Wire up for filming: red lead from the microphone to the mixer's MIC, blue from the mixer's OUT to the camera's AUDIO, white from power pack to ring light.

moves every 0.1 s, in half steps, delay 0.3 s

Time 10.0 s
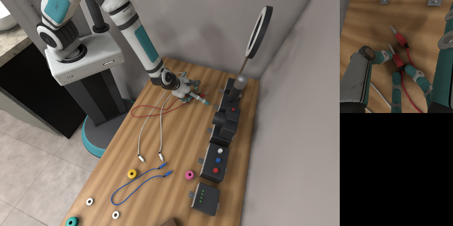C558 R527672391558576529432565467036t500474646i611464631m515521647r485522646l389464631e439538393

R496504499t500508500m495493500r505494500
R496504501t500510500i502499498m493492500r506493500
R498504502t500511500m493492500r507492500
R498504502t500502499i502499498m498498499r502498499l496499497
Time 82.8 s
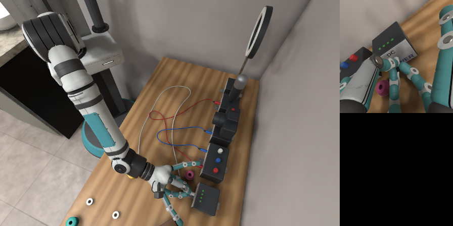C558 R513666272586539466464592514005t500492644i600468639m510507644r489505644l400468639e425564348

hold
hold
R513496499r504500500
R506496499t500497501i503499498m496500500r503502501l497499499
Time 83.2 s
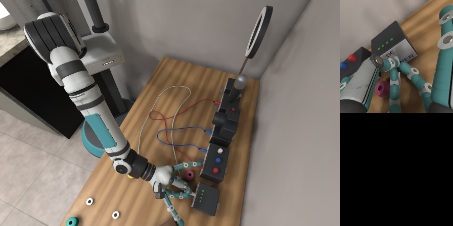C558 R514667271586539466464592514006t500492644i600468639m510508645r490506644l400468639e425565348

R502496500t500491502i508497494m500505501r500506501l492497495
R500494502t500487503i510496492m503508501r497510502l489496492
R493492505t500489502i510497492m503509501r497510502l491497492
R486488507m503508501r497510502l495499495
R480478508m502504501r499505501l496499497
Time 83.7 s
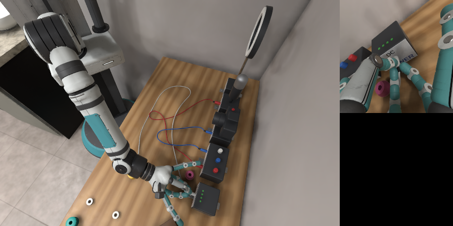C558 R514666271586538466464592514009t500489645i603467637m510510646r490507645l396466637e425564348

R476468509m501501500r500502500l496499496
R472462506m500499500l497499497
R471462504r500499500
R481474502
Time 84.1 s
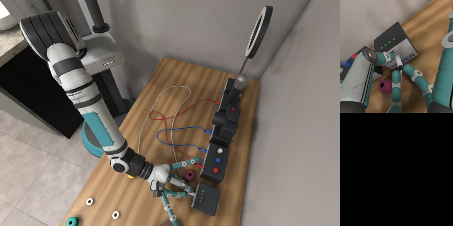C558 R512664273586538466465593514029t500478647i613464629m513519647r487518647l390464632e424561349

hold
hold
R478498516502504502500t500498500m501501500r499501500
R454496533505508507500t500496500m502503500r498503500
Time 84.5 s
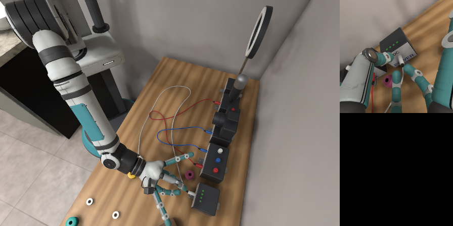C558 R507657273586538466465593513028t500478647i613464629m513518647r487518647l387463629e420555351

R435494547508512512500t500496500
R424496557513518517500
R414496565515522524500
R409496570517526526500
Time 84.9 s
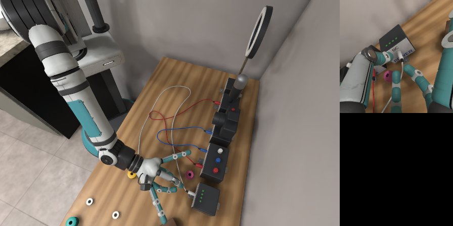C558 R503657277584540465463592516030t500477647i613464629m514519647r486519647l387463629e418551353

R407496572517526526500
R407498570517524526500
R415506563515522524500
R427516556512518519500
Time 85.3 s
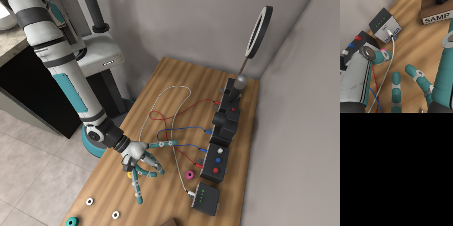C558 R485657289571556457453583531035t500474647i613464629m515521647r485521647l387463629e412536364

R453530537508512512500
R478540516503506507500
R493530505
hold
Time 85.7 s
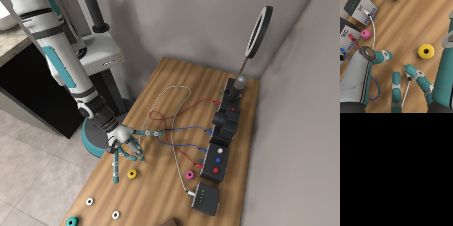C558 R466659303553571454447570548035t500474647i613464629m515521647r485521647l387463629e406526376

hold
hold
R502508502
R505518503
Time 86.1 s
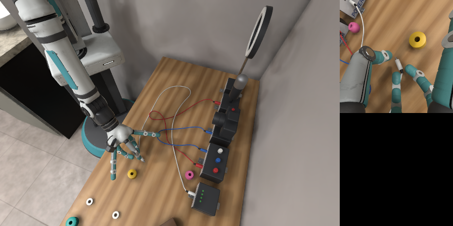C558 R464665305550573453447568550035t500474647i613464629m515521647r485521647l387463629e408528374

R507524504
R507522506
R507518506
R505514505
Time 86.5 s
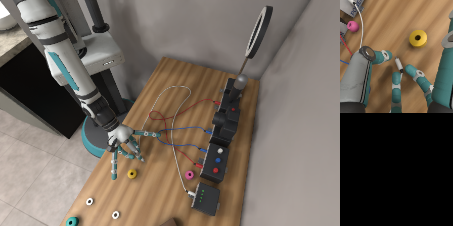C558 R464667306550573453447568550035t500474647i613464629m515521647r485521647l387463629e409529372

R499510504
R495506503t500502500m499499500r502498500
R495506503t500505500m497496500r503496500
R496506501t500508500m495494500r505494500
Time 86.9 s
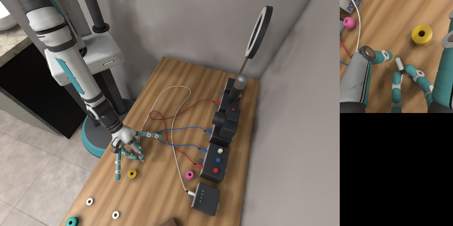C558 R466671306550573453447568550035t500474647i613464629m515521647r485521647l387463629e412532370

R496506501t500510500m493493500r507493500
Rt500511500m493492500r504497500
R498504500t500505500m497497500r504496500
Rt500505500m501502500r505496500
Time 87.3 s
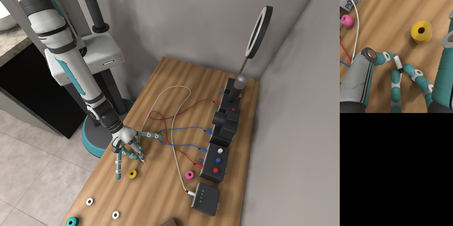C558 R466673307550573453447568550026t500478647i613464629m513516646r487515647l387463629e413533369

R498494500t500505500
R498486500t500505500r506496499
R498476500t500506500r506494501
R498468502t500506500r505494501
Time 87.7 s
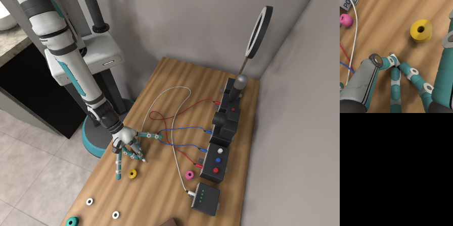C558 R466674307550573453447568550011t500488647i613464629m510510647r490510647l387463629e413533368

R498468502t500506500r505494500
R498470502t500507500r505493498
R498478500t500506498m498498499r503495498l501500501
R498484500t500505495i497501503m497496498r504493496l505501504
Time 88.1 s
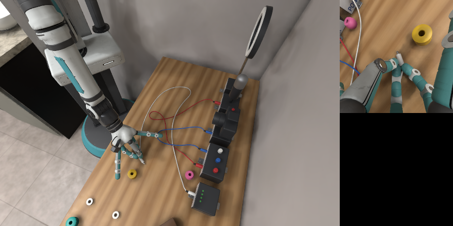C558 R466669307550573453447568550005t500494648i613464629m511514647r495507650l387463629e411531371

Ri495501504m497496498l506502505
Ri495501505l506502505
Rt500504497r504494497l505502504
Ri495502504r504495497l505502504
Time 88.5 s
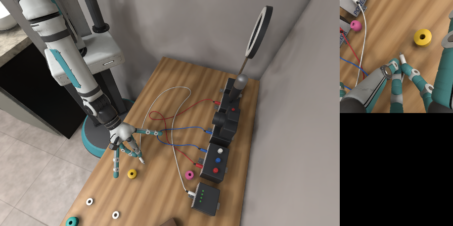C558 R466665307550573453447568550003t500495649i613464630m510513646r496507651l388464630e409528375

Rt500504497i496501503
R497498497t500498498i499500500m500502500r500500499l500500501
R495498495t500485501i505498496m503507501r495507499l494498496
R493498494t500482499i508498493m506510501r487518498l491497493
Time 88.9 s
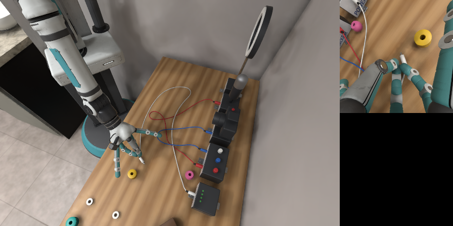C558 R466665307550573453447568550002t500494647i607465634m509511646r496506650l395466635e409528375

R493498494t500484499i507498494r488518499
R495496495r488516501
R495496495r495507499
R495498495i504499496
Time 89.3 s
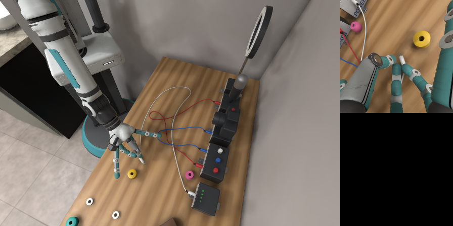C558 R465665306550573453447568550015t500482648i610464632m511516646r495507649l391465633e409528374

R493498496
R494498499t500501500i503499497
hold
hold
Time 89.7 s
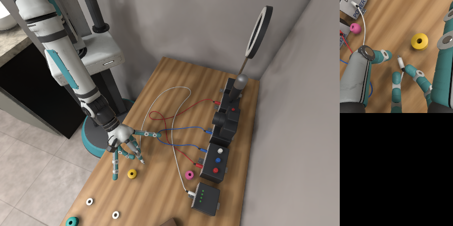C558 R465664305550573453447568550036t500473646i611464631m515521646r485521647l387464630e408528374

R502510500500502500500
R506522501
R508526502500502500500
R508524502500502500500
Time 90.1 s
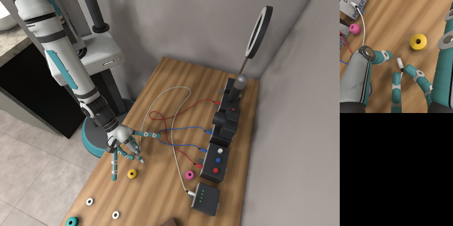C558 R464664304550573453447568550036t500474646i611464631m515521647r485521647l387464629e408528374

R507518504500502500500
R505514503500502500500
R502510502
R497508503t500501500i502499498m499499500r501498500
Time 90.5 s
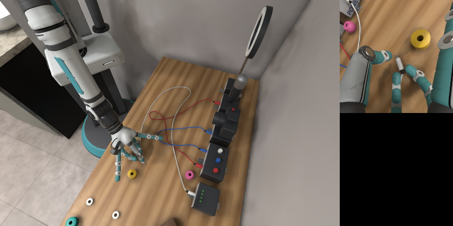C558 R466670304549573453447568551036t500474646i611464631m515521647r485521647l387464629e412531370

R495506503t500504500m497496500r502496500
R496508501t500508500m495494500r504495500
Rt500510501i501500499m494493501r506494501
R498506500t500511501m493492501r508493501
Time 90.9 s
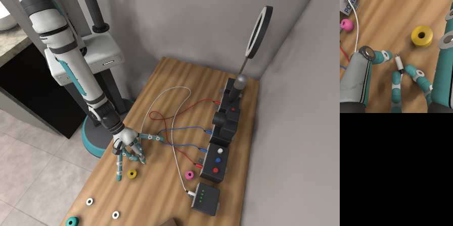C558 R467672305548573452447568551034t500474646i611464631m515520646r486519646l387464629e413533369

R498506500t500502499m498499499r502500500
Rt500505498i498501502m496496498r505497498l503501503
R498496500t500505497i496501503m495496497r505497497l505502505
R496486499i495501504l506502505
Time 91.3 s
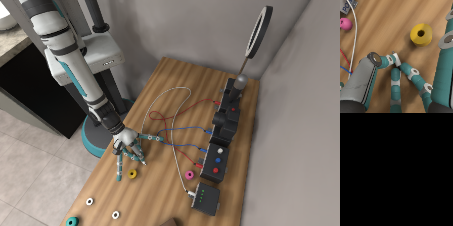C558 R467673305548574452447568552013t500486647i612464630m510510647r490511647l387464629e414534369

R498476500i496501503l505501504
R498468502i499500501m496499499r504498499l504501503
R498468502i501500499l505501504
R496470501
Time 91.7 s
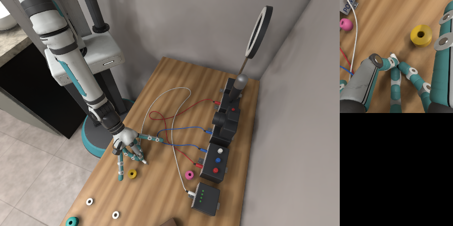C558 R467672305548574452447568551006t500491644i605466636m509507646r491509646l393465634e413533369

R498476500i501500499
R498486500i498501501l499500500
R498492500i496501503
Ri496501503
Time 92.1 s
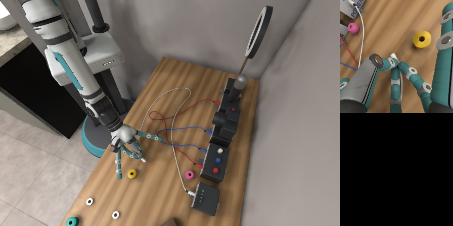C558 R467666305548573452448568551005t500491644i604466637m508506646r491509646l397466637e411529373

Ri496501502
Ri499501501
Ri499500500
Ri498501501
Ri499500501
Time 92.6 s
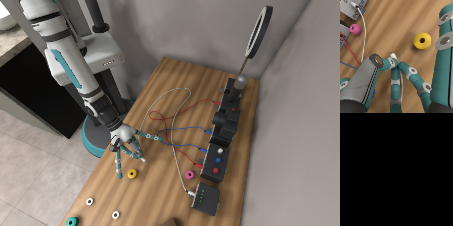C558 R467665305548573452448568551005t500491644i599468640m508506646r491509646l397467638e410528374

R501496506502500498500i499500501
R514488521505498495500
R527480537510494494500i501500499
R538478551516494493500i501500499
R543480556518494494500i501500499
R548484562519492496500i499500500
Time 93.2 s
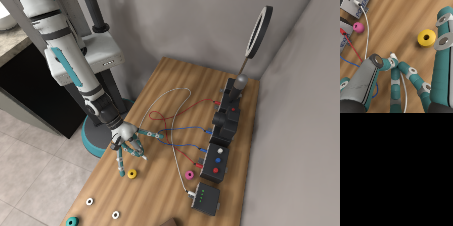C558 R469663308550574455448568553005t500491644i598468641m508506646r491509646l397467638e410528375

R550486564521492498500
R553490567518492502500
R556492572515492505500
R561492579513490507500
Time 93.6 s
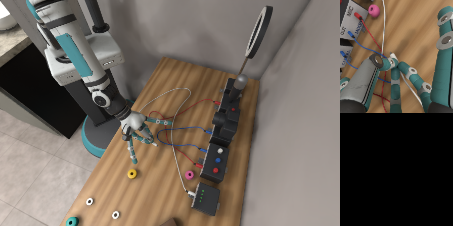C558 R478660319554577466448563558005t500491644i599468640m508506646r491509646l397467638e410525381

R566492584507488508500
R568494591500486508500
R572498593494484509500
R572498593490482508500
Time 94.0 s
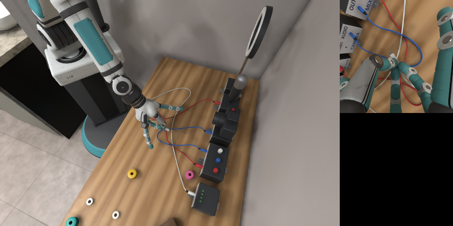C558 R492658337553582479441553561005t500491644i598468640m508506646r491509646l397467638e413524387

R572500593489480506500
R572500593487478505500
R566502590485480503500
R558502580488484499500
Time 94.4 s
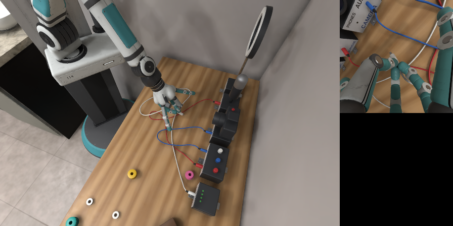C558 R508658357550585480431552550005t500491644i598468640m508506646r491509646l397467638e420524396

R551502568489488496500
R548502564489490494500
R551504568490492490500
R554506573488496487500
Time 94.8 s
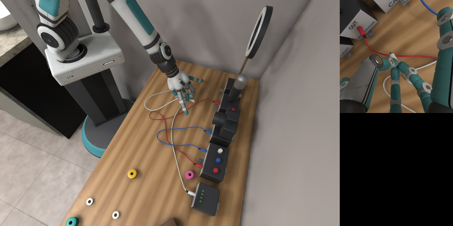C558 R522659375551584479424555535005t500491644i598468640m508506646r491509646l397467638e428527403

R561508579490498481500
R568510584491498477500r504498498
R569514576493500474500
R566516561498502473500
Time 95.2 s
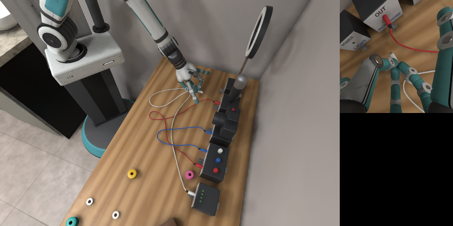C558 R534661390558577474427563526005t500491644i598468640m508506646r491509646l397467638e435530410

R558518533498504479500
R550520507499504485500
R530514494
R509504496
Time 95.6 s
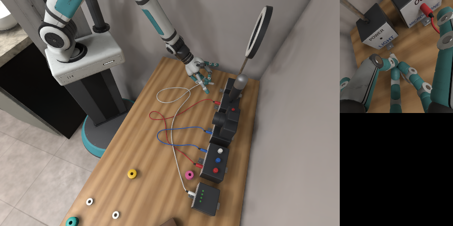C558 R549664405570565471440576524005t500491644i598468640m508506646r491509646l397467638e445539419

hold
hold
hold
R507498495500504498500
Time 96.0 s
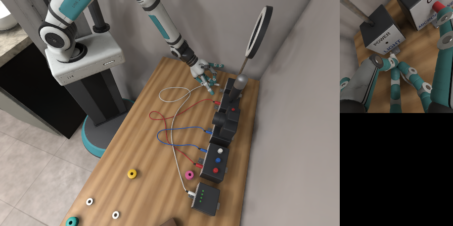C558 R555667404572562469443579524005t500491644i598468640m508506646r491509646l397467638e450545420

R516498493500506498500
R520498492500506498500
R518498492498504498500
R514496493498502498500
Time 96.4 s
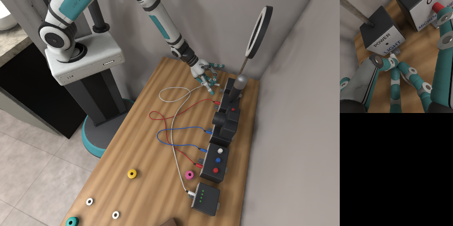C558 R556667404572561468444579526005t500491644i598468640m508506646r491509646l397467638e450545420

R509498496
R507496497
R505498497
R505498497500498500500
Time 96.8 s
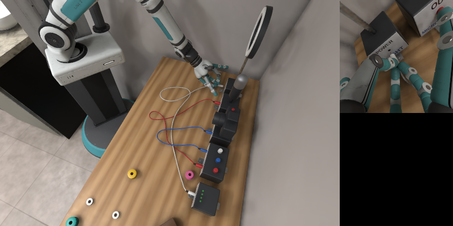C558 R561667402572560466446580526005t500491644i598468640m508506646r491509646l397467638e452548420

R507496497500496500500
R509494496
R510492494
hold
